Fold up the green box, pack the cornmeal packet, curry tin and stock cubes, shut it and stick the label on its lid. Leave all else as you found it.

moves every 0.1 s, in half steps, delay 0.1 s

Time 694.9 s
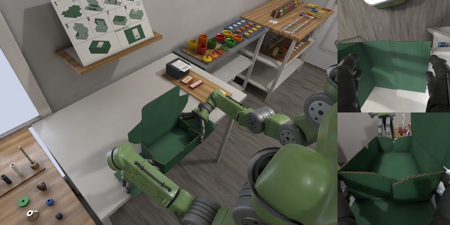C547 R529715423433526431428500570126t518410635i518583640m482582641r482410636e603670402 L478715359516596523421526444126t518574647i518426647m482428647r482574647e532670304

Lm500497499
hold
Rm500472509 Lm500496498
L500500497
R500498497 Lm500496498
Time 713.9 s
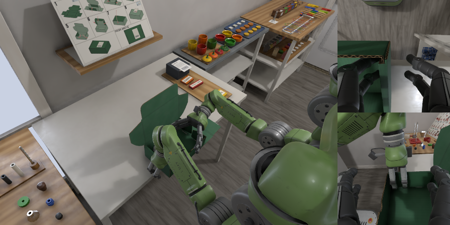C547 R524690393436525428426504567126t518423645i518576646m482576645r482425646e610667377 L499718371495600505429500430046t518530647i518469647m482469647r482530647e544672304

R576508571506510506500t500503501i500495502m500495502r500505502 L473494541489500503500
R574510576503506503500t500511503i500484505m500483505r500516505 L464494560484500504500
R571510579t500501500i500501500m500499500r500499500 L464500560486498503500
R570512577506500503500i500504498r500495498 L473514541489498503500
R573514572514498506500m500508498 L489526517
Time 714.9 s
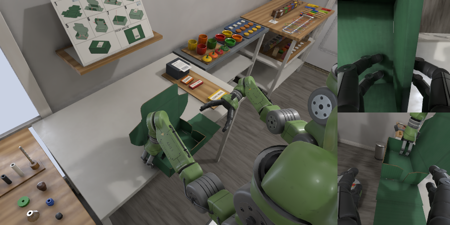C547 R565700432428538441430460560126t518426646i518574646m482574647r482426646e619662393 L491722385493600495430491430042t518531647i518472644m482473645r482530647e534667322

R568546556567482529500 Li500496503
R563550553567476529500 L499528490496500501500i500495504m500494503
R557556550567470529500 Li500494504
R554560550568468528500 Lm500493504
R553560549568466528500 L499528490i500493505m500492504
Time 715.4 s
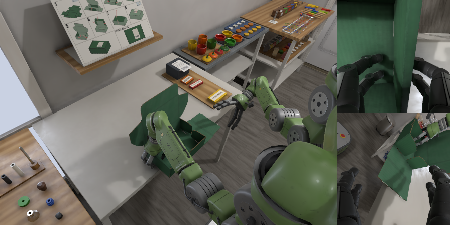C547 R583714446428549452441419506126t518426646i518574647m482574647r482426646e625669401 L491722385494600495429492430043t518530647i518472645m482473645r482530647e534667322

R546564542562468525500
R531572534553474521500 Li500492504m500491503
R514582520538482512500
R496588504523490505500 Li500491503m500490502
R479586490511496503500
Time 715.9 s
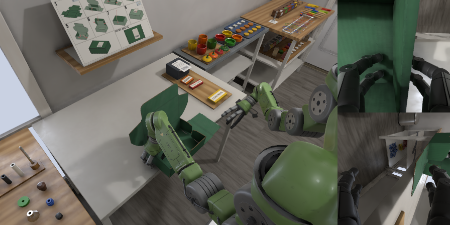C547 R591732453428554457459417463126t518426646i518574647m482574647r482426646e628675406 L491721385494600495429492430043t518530647i518472646m482472646r482530647e534667322

R467572479 Li500490503m500489502
R460548469503500497500
R456522459 Li500490504m500489502
R463506466 Lm500489502
R480500483 Li500490504m500488502
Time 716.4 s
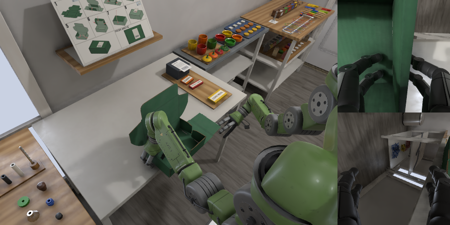C547 R581746445428556458460418460126t518426646i518574647m482574647r482426646e624680401 L490721384494600495429492430044t518530647i518471646m482471646r482530647e534667322

Li500490504
hold
Li500489504m500488502
hold
R497502500
R496502501 Lm500487502
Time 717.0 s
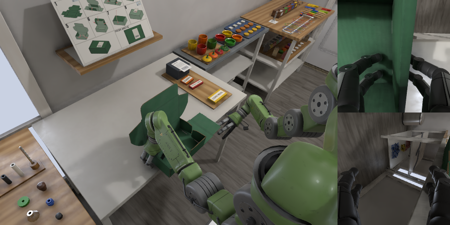C547 R581746444428556458460418460126t518426646i518574647m482574647r482426646e624680400 L490721384494600495429492430044t518530647i518470646m482470647r482530647e534667322

R494502503 Li500488503
hold
hold
Lm500487502
R497498500t500504500i500497500m500497500r500504500 Li500488503
R499478501501498499500t500509500i500491500m500492500r500509500
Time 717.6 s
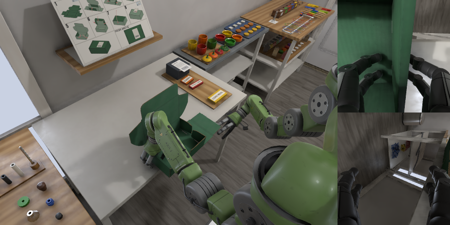C547 R580746445428556458460418460126t518427646i518573647m482573647r482427646e624680400 L490721384494600495429492430045t518530647i518470646m482470647r482530647e534667322

R497458503504498496500t500512500i500488500m500489500r500512500
R497450506504498496500t500511500i500489500m500490499r500512500 Li500487503
R497448503504498496500t500507500i500489500m500490499r500512500
R492444500504498496500t500505500i500489500m500490500r500512500 Lm500487502
R489444494503498494500t500504500i500489500m500489500r500512500
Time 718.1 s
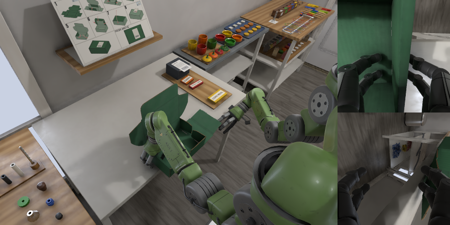C547 R580732445431560460457421455097t518442647i518555647m482555647r482446647e623682395 L490721384494600495429492430045t518530647i518470646m482470646r482530647e534667322

R484442490504498493500t500506500i500489500m500488500r500512500
R481440485507498493500t500507500i500489500m500489500r500512500
R479440482507498493500t500509500i500489500m500489500r500512500
R476442482507500493500t500509500i500488500m500488500r500512500
R470448482507498493500t500509500i500488500m500488500r500512500
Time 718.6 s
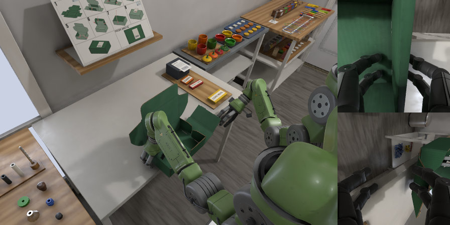C547 R576716441436568464452428450068t518454647i518538647m482535647r482464647e621681387 L490721384494600495429492430045t518530647i518470646m482469647r482530647e534667322

R464452479504498493500t500509500i500490500m500495500r500505500 Li500487504
R457454478503498491500t500511500i500495500m500497500r500505500
R453458476503496491500t500512500i500496500
R450464474504496493500t500503500i500494499m500494499r500507499
R450468471506498491500t500509497i500483495m500483495r500517495
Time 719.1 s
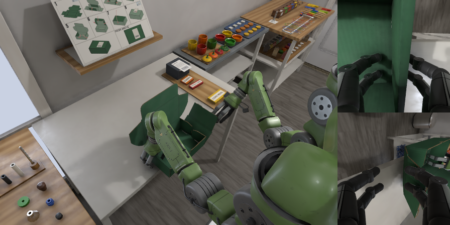C547 R567705435442574466448434446043t518469647i518528647m482528647r482472647e618678384 L490721384494600495429492430045t518530647i518470646m482469647r482530647e534667322

R450474465504498490500t500517495i500475491m500473491r500526491
R450480459504496490500t500502500i500508501m500506501r500494501
R450486459506496489500i500519505 Li500486503
R450492459507498490500i500525506r500483505
R452498458508500491500i500517502m500507501
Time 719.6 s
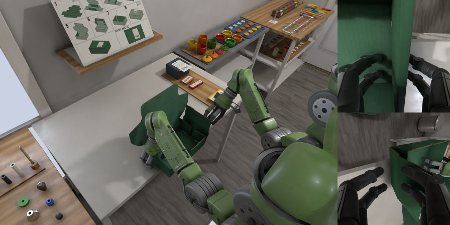C547 R554699425450581469443443441035t518473646i518525646m482524646r482476646e615677380 L490721384494600495429492430045t518530647i518470646m482469647r482530647e534667322

R453506457510500490500i500511501
R460512464510500487500i500506500
R466514469510498487500i500506501
R473518476510498487500i500507501 Lm500488502
R480522483510500484500i500506502
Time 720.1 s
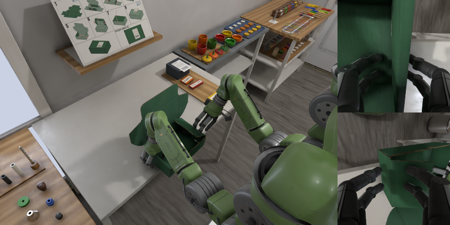C547 R544701415460589477439455435043t518472646i518531646m482528646r482472647e612679375 L490721384494600495429492430045t518530647i518469646m482469647r482530647e534667322

R486528489514500480500i500504501
R487534493518498476500i500501501
R489542494524498470500i500499501
R490546496524500467500i500497500 Lm500489502
R493530499515500479500i500495500
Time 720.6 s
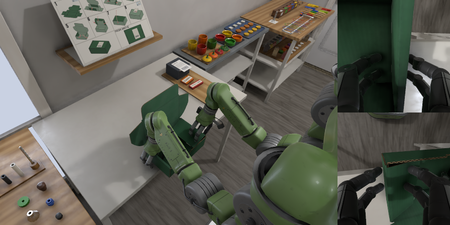C547 R542711412484599494431485429046t518472646i518534648m482529646r482472647e607681373 L490721384494600495429492430046t518530647i518469646m482469647r482530647e534667322

Ri500495499
R500504503501500499500i500495499m500499501
Ri500495499 Lm500490502
Ri500495499
Ri500494499
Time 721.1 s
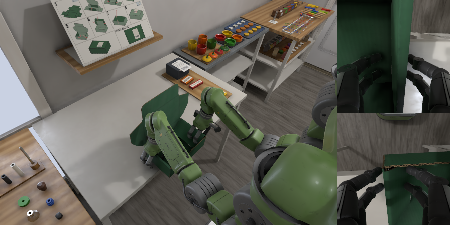C547 R542712412487599497431489428043t518472646i518531647m482528647r482472647e606681373 L490721384494600495429493430046t518530647i518469646m482468647r482530647e534667322

R500504503t500503500i500498499r500505500
R500508506503500497500t500504501i500499500 Lm500491502
R501512507504500496500r500505500 Li500488504
R504512507504500496500t500504500i500499500r500505500
R504512507504500496500t500506500r500505500
R501514507503500494500t500506500r500505500
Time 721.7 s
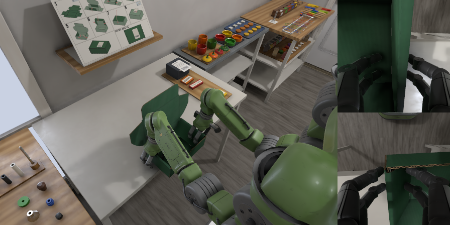C547 R543713413489599500431493428038t518477647i518531647m482528647r482479647e606682372 L490721384494600495429493430045t518530647i518469647m482469647r482530647e534667322

R503514506503500494500t500505500r500505500 Li500487503
R504514507504500496500t500506500r500505500
R503514508504500496500t500506500m500499500r500505500
R501512507504500496500t500505500r500505500
R503510506504500496500t500505500r500505500 Lm500491502
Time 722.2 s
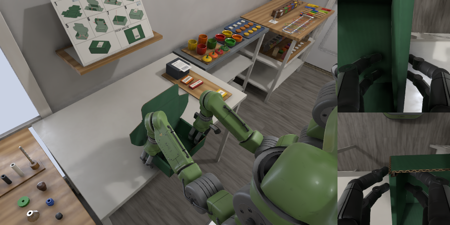C547 R544716414493600504431498428028t518487647i518531647m482529647r482486647e606683372 L490721384494600495429493430045t518530647i518469647m482469647r482530647e534667322

Rt500505500r500505500 Lm500491501
Rt500505500r500505500
R497504503t500501500r500506500
Rt500504498i500494499m500493499r500505498 Lm500492502
Rt500513493i500479494m500479493r500518490
Rt500521488i500467488m500466487r500529482
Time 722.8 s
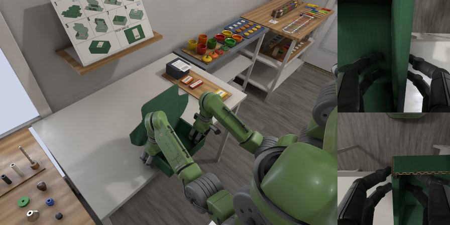C547 R544717415494600505431500428023t518491647i518531647m482529647r482491648e606683372 L490721384494600495429492430045t518530647i518469646m482469647r482530647e533667322

Rt500524486i500464485m500463484r500533478
Ri500467486m500466485
Ri500474489m500473488
Ri500481492m500479491r500528481
Rt500518489
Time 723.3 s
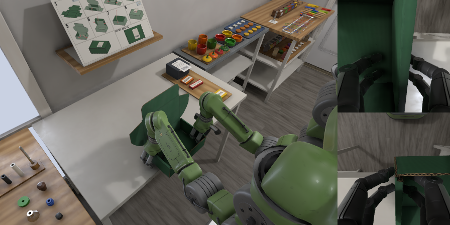C547 R545718415495600505431500428003t518497644i518516643m482516643r482497644e607683371 L490721384494600495429492430044t518530647i518470646m482470647r482530647e534667322

Li500485503
hold
Rt500515491i500485494m500482493r500523485 L504522493
Rt500513493i500488496m500486495r500521488 L507500496
Rt500512494i500490497m500488496r500519489 L513476498497496503500i500485503m500491501
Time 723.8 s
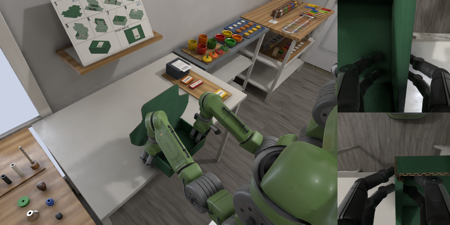C547 R545718416495600505431500428004t518497644i518517644m482517644r482497644e607683372 L490721384494600494429492430048t518530647i518466648m482466648r482530647e534666322

Rt500511494i500492497m500489496r500517490 L513454498m500496500
Rt500509495i500491497r500516491 L513434496500498500500i500506499m500505499
Ri500491497m500489496r500515491 L515424490504498496500i500512498m500507499
Rt500508496r500514492 L515416487507498493500i500512497m500507499
Ri500492497 L514412483508500491500
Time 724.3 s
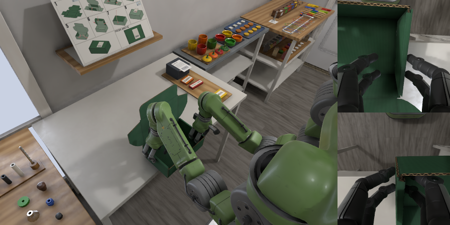C547 R544717415495600505431500428005t518498644i518519644m482518644r482498644e606683371 L494703383496600497431495428048t518530647i518467648m482468647r482530647e535659320

Rt500507496m500490496 L511424486508500491500
L506460491e499468493
Ri500492498m500490497r500513493 L501488496500500497500
L501500499
hold
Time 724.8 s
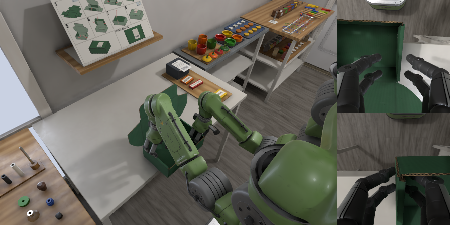C547 R544717415495600505431500428005t518498644i518519644m482519644r482498644e607682371 L495693381500600501431500428045t518530647i518469647m482469647r482530647e535652318

hold
Rt500506497r500512493
R504498496
R507498496
hold
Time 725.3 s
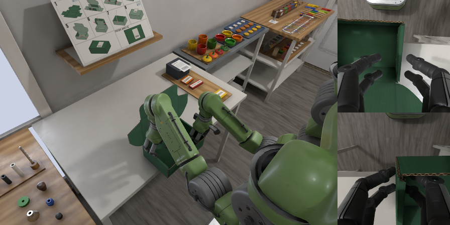C547 R544717415495600505431500428005t518498644i518519644m482519644r482498644e607683371 L496693381500600500431500428045t518530647i518469647m482469647r482530647e535652318

R501498499
hold
hold
L514492500503478480500t500505500i500495500m500495500r500506500
L528486503505454460500t500511500i500489500m500489500r500511500
L533484504507446453500t500516500i500484500m500484500r500516500e480472495
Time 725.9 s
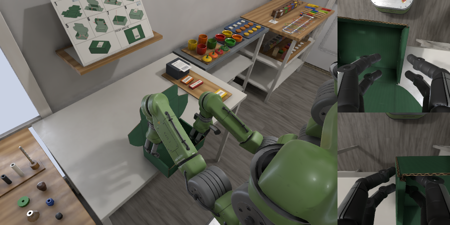C547 R544717415495600505431500428005t518498644i518519644m482519644r482498644e607683371 L498692382510600502440508420050t518533647i518467647m482467647r482533647e535650318

L534484503508446452500t500517500i500482500m500482500r500518500e482494490
L534486503508446452500t500517500i500482500m500482500r500518500e486506483
L537488505505446452500t500517500i500482500m500482500r500518500e491514480
L543490514502452452500t500517500i500482500m500482500r500518500e494518486
L547494524500460452500t500516500i500482499m500482499r500518499e494516494
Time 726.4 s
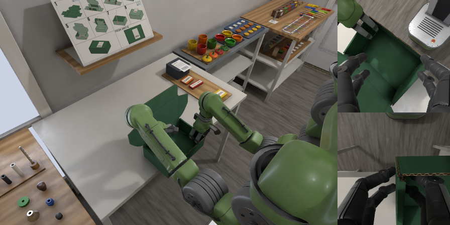C547 R544717415495600505431500428005t518498644i518519644m482519644r482498644e607683371 L508689384546586522495528404105t518561647i518440647m482440648r482560647e531648315

L551498536495468451500t500517495i500483495m500482495r500518495e493510507
L557502545493474451500t500514494i500483492m500483492r500517492
L561504552490478451500t500514491i500482489m500483489r500517489
L564506555490480451500t500517489i500481488m500481488r500519488
Ri500491497 L566506553493480451500t500518486i500482488m500482488r500518488
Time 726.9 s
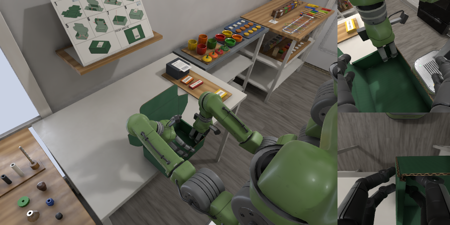C547 R544717415495600505431500428005t518498644i518519644m482519644r482498644e607683371 L526688398575557534534511407126t518589637i518409636m482410637r482590636e529651318

L564506552493478451500i500488492
L566506553491478452500
L563510550491480455500
L550522538494484463500
L533536524497490475500
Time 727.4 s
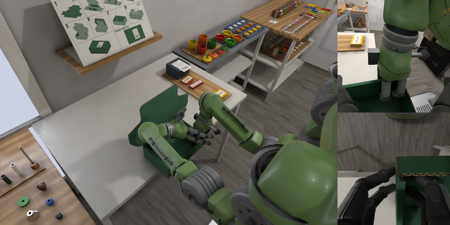C547 R544717415495600505431500428005t518498644i518519644m482519644r482498644e607683371 L542690412586525545550485415126t518601627i518397628m482398629r482602629e531657322

L517544511
Rm500489496 L506546503
L503544497500498500500
L501540496
L504538493
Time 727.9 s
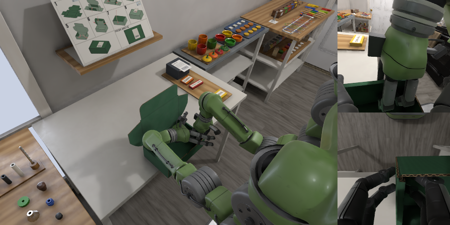C547 R544717415495600505430500428005t518498644i518519644m482519644r482498644e607683371 L544698414585521548551487415126t518601627i518397628m482401631r482602629e531660324

L504534493
Lm500495496
Rr500512494 Lm500494495
Rt500505497 Lm500493494
Rt500508495i500487495m500485494r500515491 L504520493t500497502i500503502m500498497r500497502
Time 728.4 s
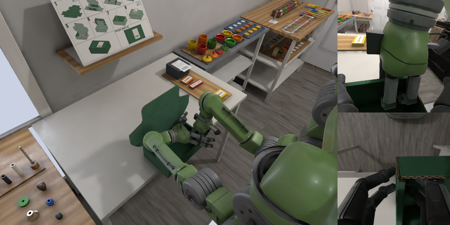C547 R544717415495600505430500428005t518498644i518519644m482519644r482498644e607683371 L544699414584522549552491415126t518601627i518397628m482401632r482602629e531661323

Rt500515491i500478490m500476489r500524484 L504490493t500491507i500510506m500506502r500490506
Ri500476490m500474488r500525483 L501456493484502490500t500488510i500513508m500510506r500487508
Ri500476489 L486440483493506504500t500488509i500513508m500513508r500487508
L467442465502512521500t500489508i500512508m500512508r500489508
Ri500477490 L449464447506518540500t500490507i500512508m500511507r500488508
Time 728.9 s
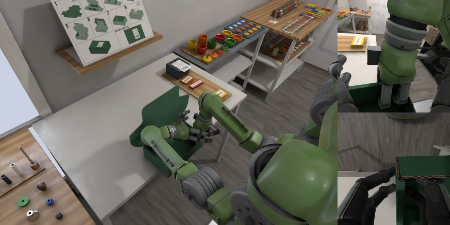C547 R544717415495600505431500428004t518499643i518518644m482518644r482499644e607683371 L541691412585527546550488414126t518587638i518411637m482412638r482588638e532658321

L432484436509524554500t500492506i500511507m500511507r500488507
L423492430510526561500t500491505i500511505m500511505r500487505
L422494431512528562500t500492504i500511504m500511504r500488503
L424494431512530562500t500492502i500510502m500510502r500490501
L429494436512530562500t500494501i500511501m500511501r500489501
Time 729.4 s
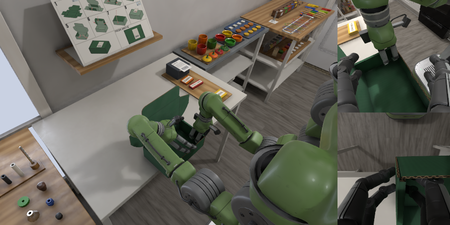C547 R544717415495600505431500428004t518499643i518518644m482518644r482499644e607683371 L519688392567567532525521405126t518572647i518430647m482430647r482568647e530650315

L436498448508536558500t500494500i500512500m500512500r500495500
L446504461503542557500t500494500i500504500m500504500r500495500
L455508478499548552500t500491500i500504500m500504500r500496500
L463510489495552551500t500499501i500505501m500505501r500494501
L467512493493554550500t500492502i500520501m500520501r500481501e507504524
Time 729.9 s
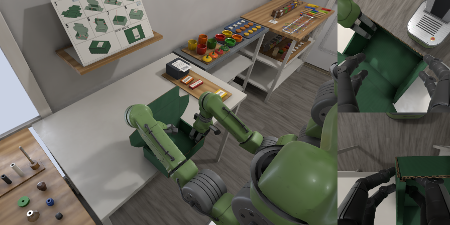C547 R544717415495600505431500428004t518499643i518518644m482518644r482499644e607683371 L504690383536592514474524407104t518562647i518441647m482441647r482559647e531650317

L470512493492554548500t500499500i500501500m500501500r500499500e514506517
Re499496501 L470512493492554548500t500497499r500504499e518516510
L473510493495550545500t500500498e521520504
L486506494497532528500i500496499m500496499
hold
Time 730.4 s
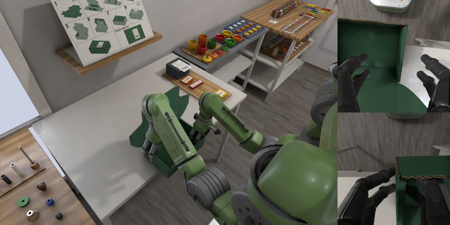C547 R544717415495600505431500428004t518499643i518518644m482518644r482499644e607683371 L496693381501600501431501428099t518558647i518443647m482443647r482557647e535654319

hold
hold
B503498500
B511494500
L500500500 B523487499
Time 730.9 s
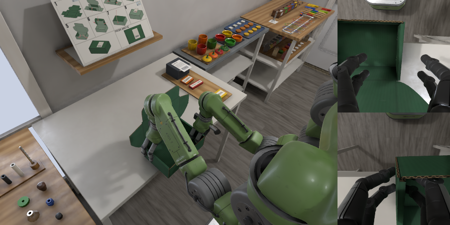C547 R544717416495600505431500428004t518499643i518518644m482518644r482499644e606683373 L495693382500600501431501428100t518558646i518442647m482442647r482558647e535654321

B535480498
L497504511497500500500 B543476498
R499506510497500500500 L499504513 B548473498
B550472498
R501498499 B547474498
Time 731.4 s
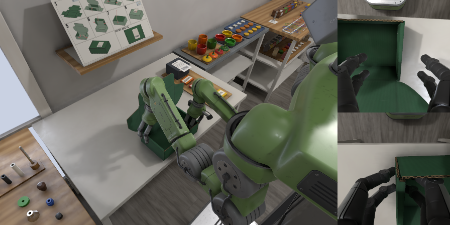C547 R538718440495600504430500428004t518499643i518518644m482518644r482499644e601683393 L489694407500600500430500428100t518558646i518442647m482442647r482558647e529654341

B540478499
B531482499
B521488499
B509495499
hold
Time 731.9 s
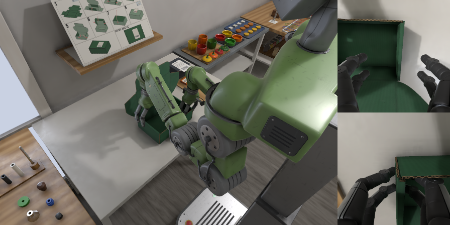C547 R533718461495600504430499429004t518499644i518518644m482518644r482499644e596683415 L484694428500600500430500429100t518558646i518442647m482442647r482558647e523654364

hold
hold
Rt500514492i500476489m500474487r500524484
hold
hold
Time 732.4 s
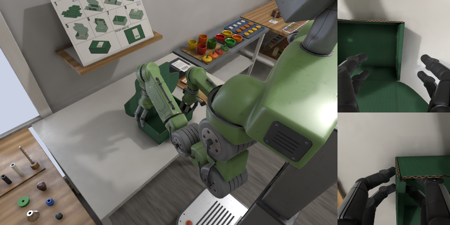C547 R533717459495600505430500429004t518499644i518518644m482518644r482499644e595683415 L484693426500600500430500429100t518558646i518442647m482442647r482558647e523654364

hold
hold
hold
L497510483514500486500t500495500i500502500m500502500r500498500
L493524470528500471500t500490500i500508500m500507500r500492500e493516453
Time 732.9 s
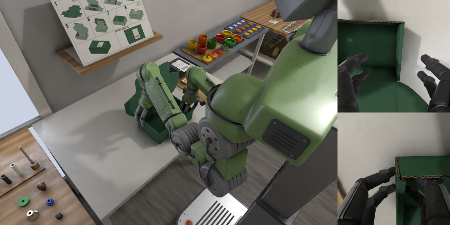C547 R533717460495600505430499429004t518499644i518518644m482518644r482499644e595683415 L484694426504600504430506429099t518557646i518443647m482443647r482557647e523655362

L490528465534500466500t500487500i500512500m500512500r500488500e495518448
L490526465535500467500t500491500i500512500m500512500r500488500
L493528465535500467500i500512500m500512500r500488500
L494526466534500466500t500497500i500512500m500512500r500488500
L494526469532500467500t500496500i500512500m500512500r500488500
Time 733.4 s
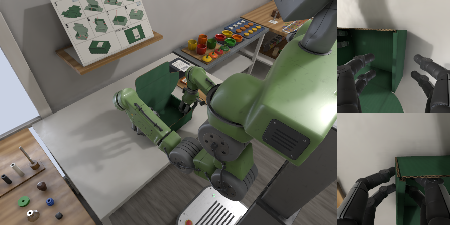C547 R533717460495600505430499429004t518499644i518518644m482518644r482499644e595682415 L482702417535587535439549438068t518544647i518460647m482460647r482540647e521660349

L494528472529500473500t500494500i500505500m500506500r500495500
L497528480520500483500t500491500i500505500m500505500r500495500
L500528489508500491500t500499500i500502500m500502500r500498500
L501528496t500494499i500513498m500513498r500487498
L501524499500500500500t500498500i500502500m500502500r500498500
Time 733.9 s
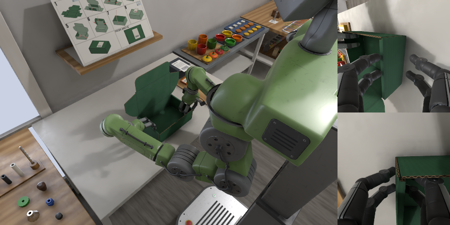C547 R533717460495600505430500429004t518499644i518518644m482518644r482499644e595682415 L482708413547574548448567447054t518537647i518467647m482467647r482532647e520663346

L503518497t500495500i500501500m500501500
L504516499497500500500t500498500i500505500m500505500r500497500
Lt500495499i500512498m500512498r500490498
Lm500513498
Rt500510494i500482492m500480491r500518489
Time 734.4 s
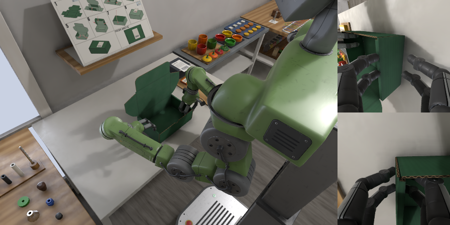C547 R533717460495600505430500429003t518499644i518518644m482518644r482499644e595682415 L481710413548573549448568449050t518531646i518465646m482465646r482523645e519664346

Rt500504498i500494498m500493498r500507497 Lr500498500
Rt500499500i500501500m500501500r500499500 Lt500501501i500504501m500503501r500511502
Rt500499500i500501500r500499500 Lm500504501r500511502
Rt500498500i500501500m500501500r500499500 Li500505501m500505501
Rt500498500i500501500m500501500r500498500 Li500508500m500507500
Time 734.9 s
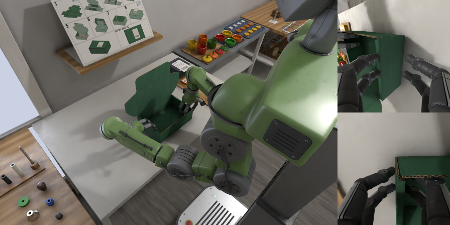C547 R533717460495600505430500429008t518496644i518521644m482520645r482496645e595683415 L481710413548573549448568449050t518530646i518464647m482464647r482529646e519664346

Rt500492500i500506500m500506500r500492500 Li500509500m500509500
Rt500481501i500513501m500513501r500479501 Li500511500m500510499
Rt500477502i500519502m500518502r500476502 Li500511500m500511499
Rt500477502i500521502m500521502r500476502 Li500512500m500511499
Rt500480501i500521501m500520501r500479501 L504512499i500513499m500512499
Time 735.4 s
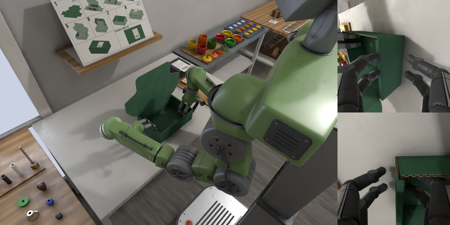C547 R533717460495600505430500429052t518471646i518539646m482538647r482472646e595682415 L481709414548573549448569449049t518530646i518465647m482465647r482530647e519664346

Rt500481500i500520500m500520500r500480500 Li500513499m500512499
Rt500481500i500519500m500519500r500480500 Li500514498m500513498
Rt500482500i500518500m500519500r500481500
Rt500485500i500518499m500518499r500481500 Li500515498m500513498
Rt500483500i500518496m500518496r500482500 Lm500513498
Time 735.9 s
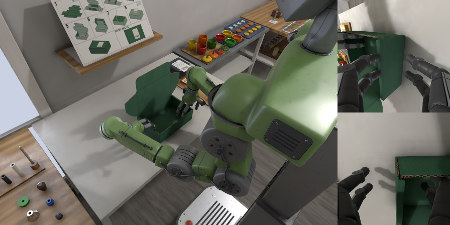C547 R533717460495600505430499429112t518442647i518570647m482569647r482442647e595682415 L481709414548573549448569449048t518530646i518467647m482467647r482530647e519664346

Rt500484500i500517492m500517492r500482498 Li500515498m500513498
Rt500486498i500514491m500514491r500485496 Lm500514498
Rt500491498i500507495m500507495r500491497 Li500515498
Rt500493497i500502498m500502498 Li500515498
Rt500498498i500498501m500498501 Li500516498m500514498
